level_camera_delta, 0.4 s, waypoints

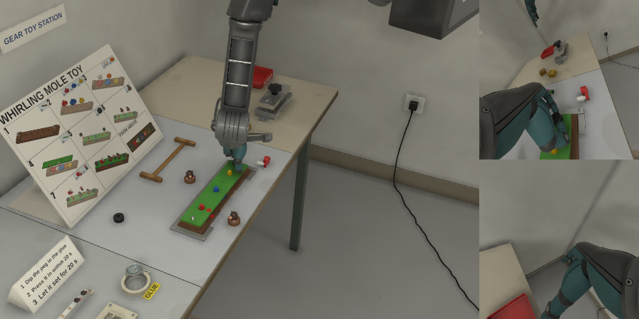R 96 662 1744, -20 95 -25, -13 23 97, 72, tips 15 -12 123, 16 105 124, 6 44 75, -10 40 66. L 4 840 1111, 1 100 1, 4 1 -100, 10, tips 19 -29 106, 18 -64 107, 7 -44 65, -10 -41 58. Base. Camera 862, 1 59 80, 100 -1 0

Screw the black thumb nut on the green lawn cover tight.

R499500501500500500499t500500500i500500500m500500500r500500500 L497500501500456500501t500501500i500499500m500500501r500500501 B500500500
